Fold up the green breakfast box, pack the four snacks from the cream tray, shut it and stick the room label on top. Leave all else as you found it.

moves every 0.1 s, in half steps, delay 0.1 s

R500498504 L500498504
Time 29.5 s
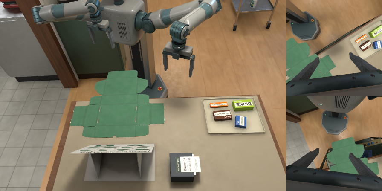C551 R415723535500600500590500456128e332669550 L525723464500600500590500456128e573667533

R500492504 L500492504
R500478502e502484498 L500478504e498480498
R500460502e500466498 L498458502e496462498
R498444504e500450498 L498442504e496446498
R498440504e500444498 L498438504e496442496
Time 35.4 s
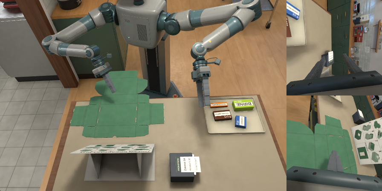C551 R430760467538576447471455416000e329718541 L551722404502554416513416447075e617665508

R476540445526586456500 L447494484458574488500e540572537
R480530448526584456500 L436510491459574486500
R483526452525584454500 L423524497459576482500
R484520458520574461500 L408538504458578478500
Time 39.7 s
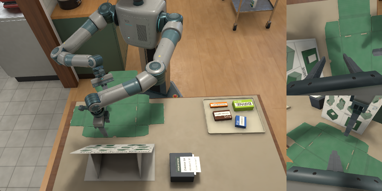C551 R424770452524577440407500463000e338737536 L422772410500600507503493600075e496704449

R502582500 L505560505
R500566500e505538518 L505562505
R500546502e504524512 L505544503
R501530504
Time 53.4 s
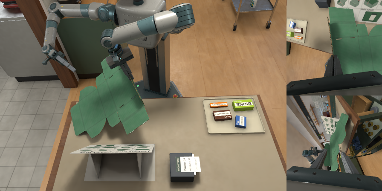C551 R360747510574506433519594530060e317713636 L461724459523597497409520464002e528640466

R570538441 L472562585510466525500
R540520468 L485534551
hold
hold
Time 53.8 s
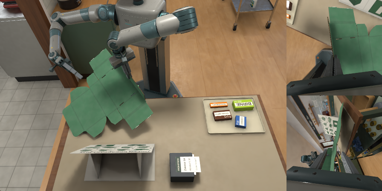C551 R370753501574506433519594529060e316727628 L457734471511599503415511449002e531643464

hold
L500498502502502502500
R502498500
hold
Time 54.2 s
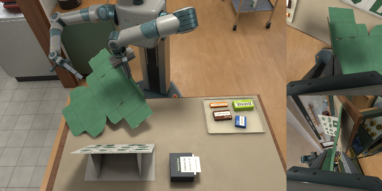C551 R371753501574506433519594529060e316727628 L456734472510599504415511449002e531643464

hold
hold
hold
R502498502 L500500500
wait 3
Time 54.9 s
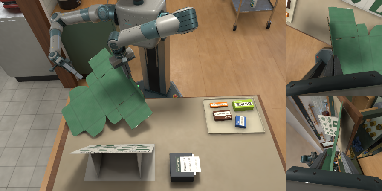C551 R371753501574506433519594529060e316727628 L456734472510599505415511449002e531644463

hold
R533508479502500498500
R564516456503500493500
R590516436
R594512425
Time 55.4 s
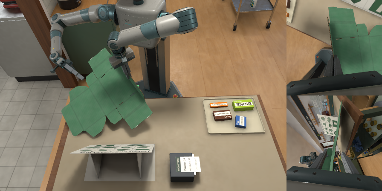C551 R374755498574506433520593530060e317731625 L456734472510599504415511449002e531644463

R594506423
R592504422500502500500
R590502422
R584502427
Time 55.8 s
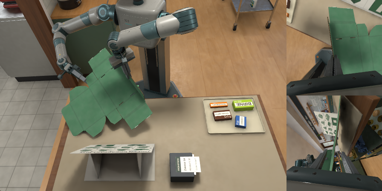C551 R387757487574505433522593531060e318742612 L456734472510599505415511449002e531644463

R563500448
R536500472
hold
hold
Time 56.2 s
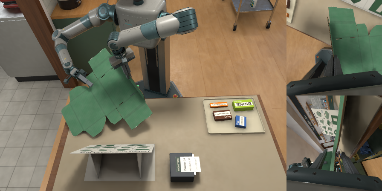C551 R399757476574504433522593530060e319746600 L456734472510599505415511449002e531644464

hold
R502498500
R502498500500500500460
R502498500500500500460
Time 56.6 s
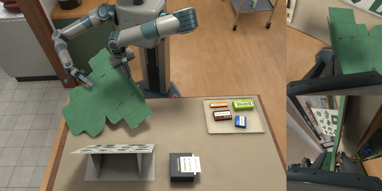C551 R400757476574505433522593531060e319746600 L456734472510599505415511449002e531643464

R502498502500500500460
R502498502500500500476
hold
hold
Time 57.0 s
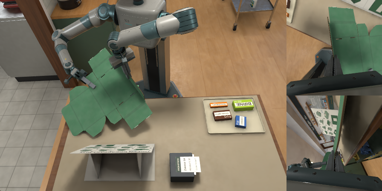C551 R400757476574505433522593531003e319746600 L456734472510599505415511449002e531644464

hold
hold
L498450500500500500537
L497408496498502502500
L511396492496518511500
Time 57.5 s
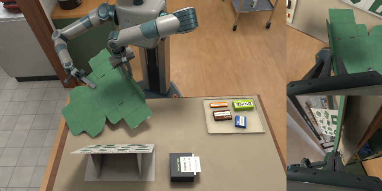C551 R400757476574505433522593531003e319746599 L456731472510599505415511449035e531643464

R502496502496500503500 L533420489495538521500
R501490496480498515500 L553462488493554531500
R501482490462496530500 L564496484491564536500
R500478486448494542500 L569520488489568538500
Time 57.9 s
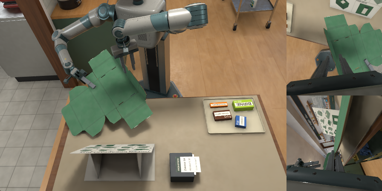C551 R400757475574504433518595526002e319746599 L460719470498600500405499467039e543641466

R500478484443494549500 L569528490489570538500
R508486474443490553500 L570528492490570540500
R519494463445486555500 L572528491490570540500e655618520
R529502449450480558500 L572530491490568540500e650620532
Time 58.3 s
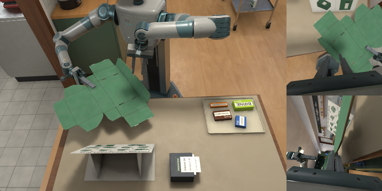C551 R400754472576505435490599495002e320750597 L471723468477597500403477506039e569656465

R537508436454476557500 L572530493489568538500
R550512418457470551500e529508366 L572528495489570538500
R562516400459462540500e549518339 L572528497489570538500
R572518386461458534500e570522320 L572526497490570540500
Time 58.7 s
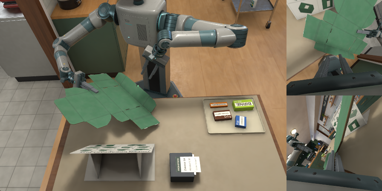C551 R406756461583513445464587467002e323751582 L483728466457590507420459543039e593675472

R575520382462456532500e587516311 L574528497490570540500
R577524381460456532500 L575526499490570540500
R580526383456458533500 L575526501490570540500
R583534389450458532500 L575524501490570540500
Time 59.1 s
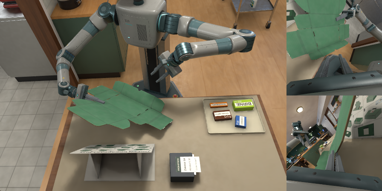C551 R417759444591517463463573443003e335754552 L493733466445581520448448568039e608692483

R584538397444458531500 L577526501488570540500
R578544414435464528500 L577530499486568541500
R567546435431470526500 L575538499484566543500
R548552467425480525500 L568558494477556548500
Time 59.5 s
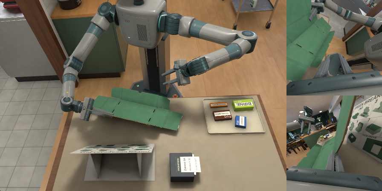C551 R432766426595525482473543414003e357750525 L507738465439568540496447585039e615700490

R529550492426488521500 L557580488467546553500
R515538504444496514500 L546602481460532558500
L539616478457522561500
L535620475455514561500
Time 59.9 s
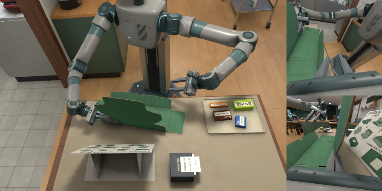C551 R437773423593529479476507403003e363754522 L516751463431556546531466589039e618705495

L533618475456510559500
L523588480466506545500
L515552490
hold
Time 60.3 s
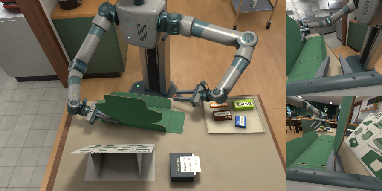C551 R437774423593529478476504403003e363755523 L521768459418541540542497591039e620708498

hold
hold
hold
R500502502498500500500 L462512514500502500461
L430526520
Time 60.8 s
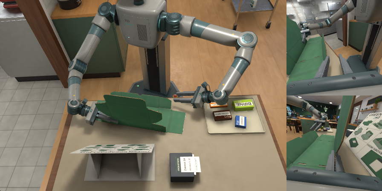C551 R437774423593529478476504403003e363755523 L522770459417541539542500591039e620709498

L421530500500504500500e460504435
L436524465e451502426
L449512427e439502418
L448506409e433502415
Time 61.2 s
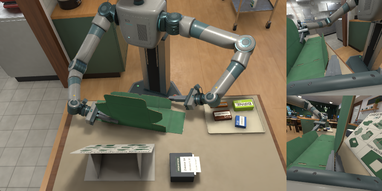C551 R437774423593529478476504403003e363754523 L512774460418540540544500590000e615709491

L430500411e424502412
L407498429
L390498466
L385500505
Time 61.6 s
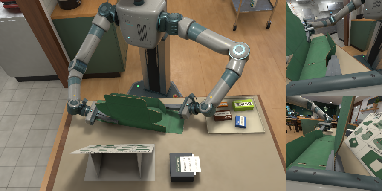C551 R437774423593529478476504403003e363755523 L504775446418540541544500590000e604710477

L402498551
L425496580
L456496571
L482496539
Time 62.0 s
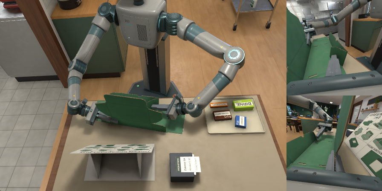C551 R437774423593529479477504403003e363755522 L485775448418541541544500590000e599710472

L508498483e491496491
L529498437500498500500
L556496411500492500500
L575494404500482500500
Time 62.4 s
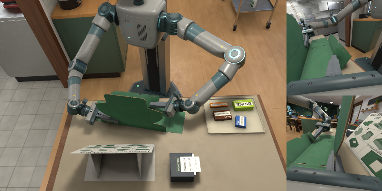C551 R437774423593529479477503403003e363754522 L484775451418541540544500590000e599710472

L588490398500468500500
L589488392500458500500
L579488381500460500500e519496517
L564492373500466500500
